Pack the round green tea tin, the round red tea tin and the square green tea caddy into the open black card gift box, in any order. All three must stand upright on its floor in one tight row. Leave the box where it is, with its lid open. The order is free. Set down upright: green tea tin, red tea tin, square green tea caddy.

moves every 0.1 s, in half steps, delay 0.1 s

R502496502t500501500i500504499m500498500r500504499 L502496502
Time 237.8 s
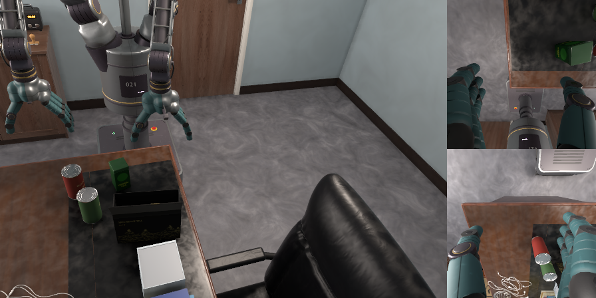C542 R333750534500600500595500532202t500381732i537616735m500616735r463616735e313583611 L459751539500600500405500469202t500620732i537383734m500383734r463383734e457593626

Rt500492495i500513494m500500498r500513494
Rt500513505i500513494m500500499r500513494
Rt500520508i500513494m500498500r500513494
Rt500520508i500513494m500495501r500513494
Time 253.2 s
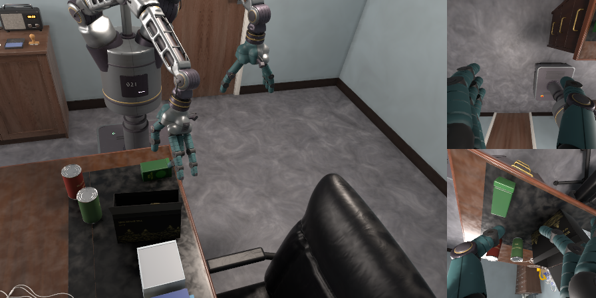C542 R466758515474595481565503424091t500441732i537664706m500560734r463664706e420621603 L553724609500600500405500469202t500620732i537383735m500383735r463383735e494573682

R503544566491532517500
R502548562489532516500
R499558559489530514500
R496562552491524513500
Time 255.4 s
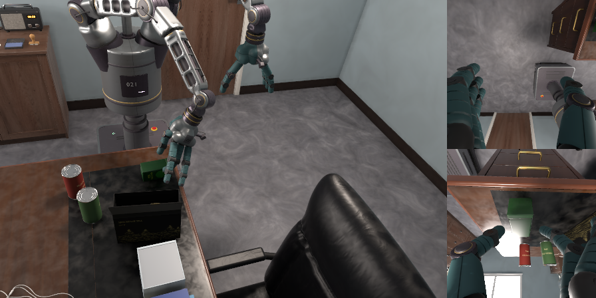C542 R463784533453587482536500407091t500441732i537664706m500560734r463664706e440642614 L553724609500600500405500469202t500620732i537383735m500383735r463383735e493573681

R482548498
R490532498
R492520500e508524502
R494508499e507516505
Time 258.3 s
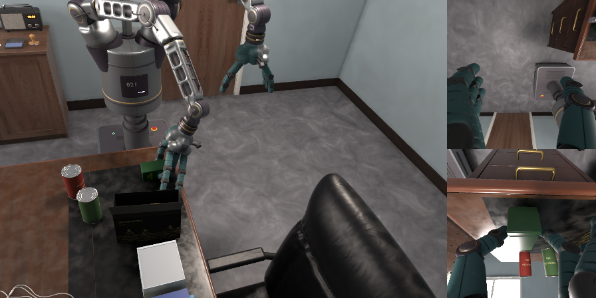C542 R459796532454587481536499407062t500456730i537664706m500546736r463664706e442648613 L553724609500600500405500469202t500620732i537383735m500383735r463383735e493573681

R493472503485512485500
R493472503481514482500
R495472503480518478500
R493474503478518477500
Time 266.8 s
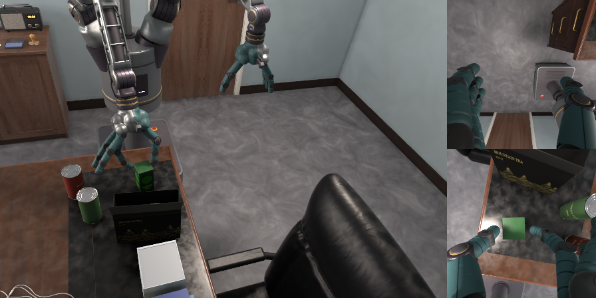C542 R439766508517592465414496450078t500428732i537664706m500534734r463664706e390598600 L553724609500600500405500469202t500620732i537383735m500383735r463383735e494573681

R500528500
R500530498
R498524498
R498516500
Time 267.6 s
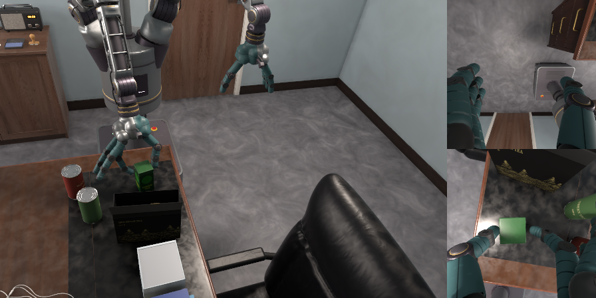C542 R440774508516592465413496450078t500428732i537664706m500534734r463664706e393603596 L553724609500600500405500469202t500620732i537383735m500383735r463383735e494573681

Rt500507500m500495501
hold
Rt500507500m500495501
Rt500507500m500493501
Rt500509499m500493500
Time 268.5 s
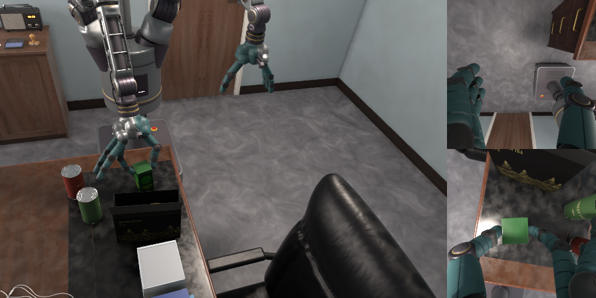C542 R440774508516592465413496450063t500436732i537664706m500527737r463664706e393603597 L553724609500600500405500469202t500620732i537383735m500383735r463383735e494573681

Rt500504500
Rt500503500
Rt500502500
hold
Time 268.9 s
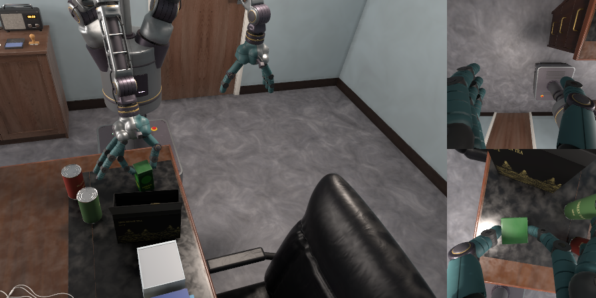C542 R440774508516592465413496450062t500435732i537664706m500526737r463664706e393603597 L553724609500600500405500469202t500620732i537383735m500383735r463383735e494573681

R498496502
R498490502
R498478500
R498458500500502502500
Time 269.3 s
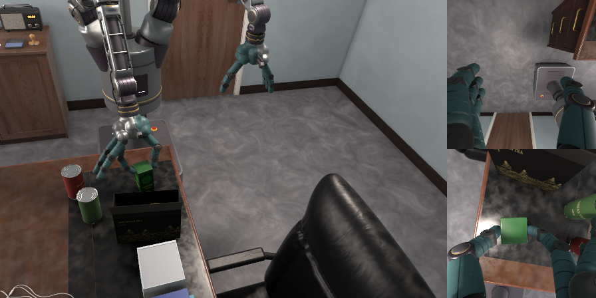C542 R440774508516592465413496450063t500434732i537664706m500525737r463664706e393603597 L553724609500600500405500469202t500620732i537383735m500383735r463383735e494573681

R500440500500504502500e498474522
R502420498499506506500
R502408492498508508500
R503402486498512510500
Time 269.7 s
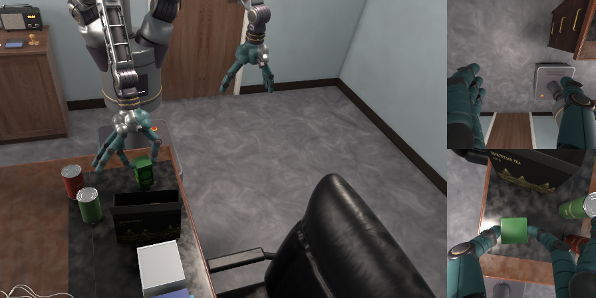C542 R439764507514592464412494452063t500434732i537664706m500525737r463664706e393597602 L553724609500600500405500469202t500620732i537383735m500383735r463383735e494573681

R502406482498512510500
R505408476498512512500
R503414472498510512500
R505420466498510510500
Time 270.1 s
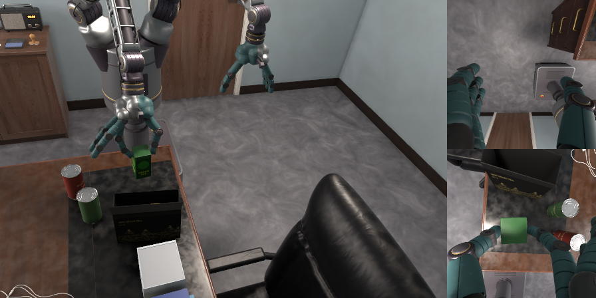C542 R440745503505593462409488460063t500434732i537664706m500525737r463664706e397591612 L553724609500600500405500469202t500620732i537383735m500383735r463383735e494573681

R504426458496510509500
R503432452496510509500e527522495
R506442448496510509500e527530485
R503454442496508509500
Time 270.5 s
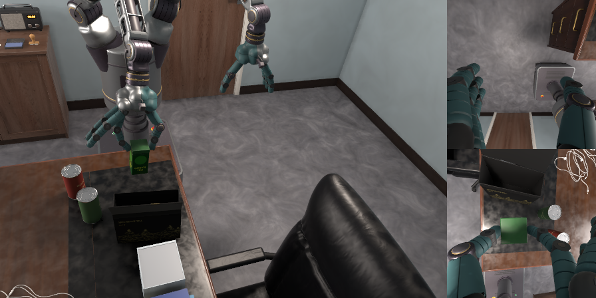C542 R441730495496592461408482467063t500434732i537664706m500525737r463664706e402591615 L553724609500600500405500469202t500620732i537383735m500383735r463383735e494573681

R506462438495508507500
R505470436495508507500
R507474432493508507500
R508478420492508509500
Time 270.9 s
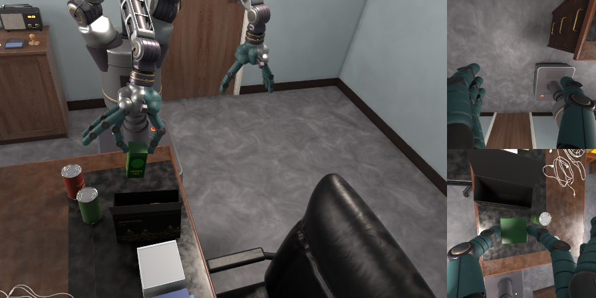C542 R443721481486591460407475474063t500434732i537664706m500525737r463664706e408603608 L553724609500600500405500469202t500620732i537383735m500383735r463383735e494573682

R508480408492510509500
R507486412492510509500 L498496502
R505490424493508507500
R505492434491504504500
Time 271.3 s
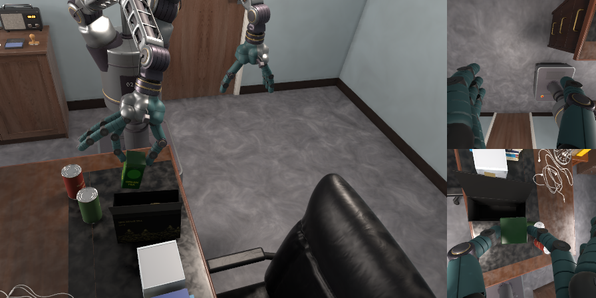C542 R445719465478589460407468481063t500434732i537664706m500525737r463664706e413619598 L553724609500600500405500469202t500620732i537383735m500383735r463383735e493573682

R504496440491502502500
R504504448492502500500
R501512464494500501500
R500514480
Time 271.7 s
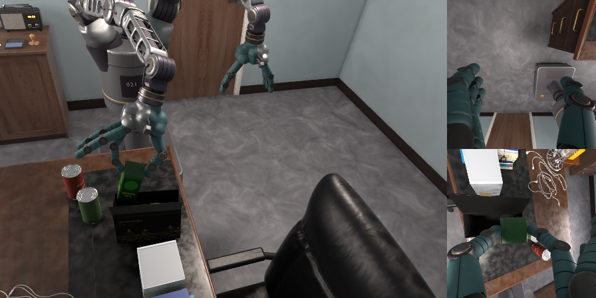C542 R447719451473587458407465486063t500434732i537664706m500525737r463664706e412646584 L553724609500600500405500469202t500620732i537383735m500383735r463383735e493573682

R499506494
R498498502
hold
hold
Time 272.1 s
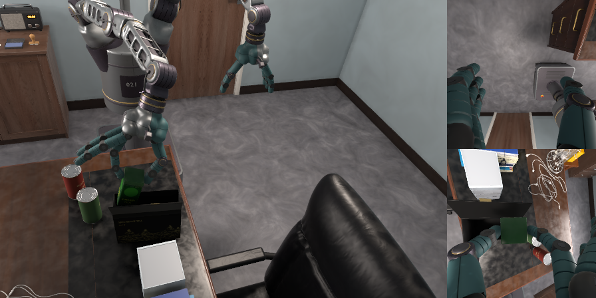C542 R447722449473586457408464486063t500434732i537664706m500525737r463664706e412649583 L553724609500600500405500469202t500620732i537383735m500383735r463383735e494573682

hold
hold
R498502508498500500500
R498510510496500499500
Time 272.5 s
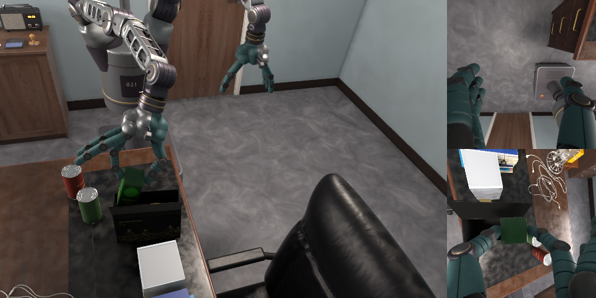C542 R447722449474586456408464486063t500434732i537664706m500525737r463664706e412648583 L553724609500600500405500469202t500620732i537383735m500383735r463383735e494573682

R498522510498500502500
R498528508
R497536506500500502500
R493538505
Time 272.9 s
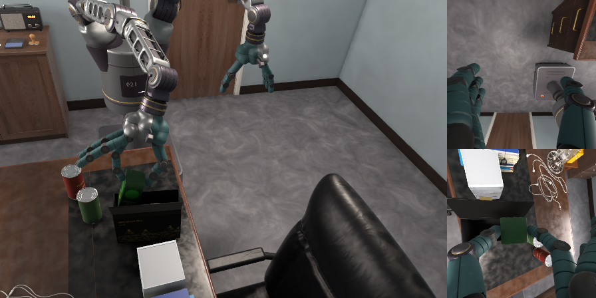C542 R448727450473585456408464486063t500434732i537664706m500525737r463664706e414648585 L553724609500600500405500469202t500620732i537383735m500383735r463383735e494573682

R493544505
R495554505
R495572503
R495584503
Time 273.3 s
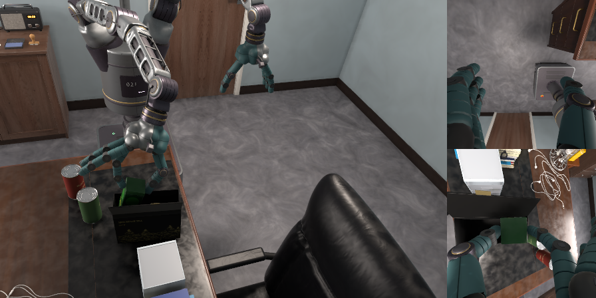C542 R447739450472585455408463486063t500434732i537664706m500525737r463664706e416651585 L553724609500600500405500469202t500620732i537383735m500383735r463383735e494573682

R493588503
R491584502
R491576502
R493568503
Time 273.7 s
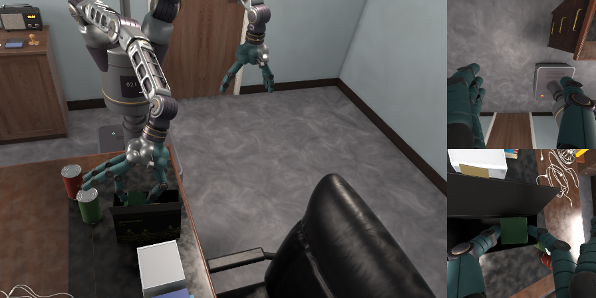C542 R447756450472585456408463487063t500434732i537664706m500525737r463664706e416658584 L553724609500600500405500469202t500620732i537383735m500383735r463383735e494573682

R493550503
R493536503
R493520503
R495514505
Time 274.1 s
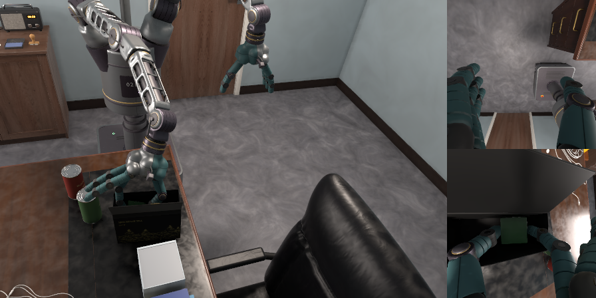C542 R446769449472585455408463487063t500434732i537664706m500525737r463664706e417666583 L553724609500600500405500469202t500620732i537383735m500383735r463383735e494573682

hold
hold
hold
R497494504
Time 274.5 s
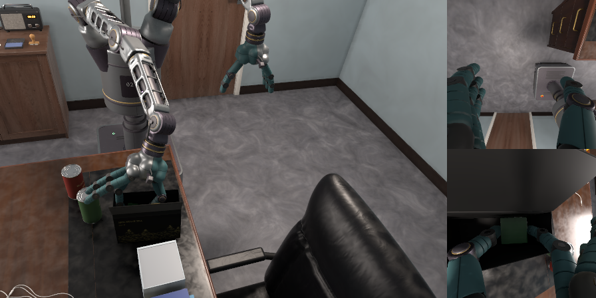C542 R446771450472585455408463487063t500434732i537664706m500525737r463664706e417666583 L553724609500600500405500469202t500620732i537383735m500383735r463383735e494573682

hold
Rt500495500m500499500
Rt500491500m500499500
Rt500489499m500499500
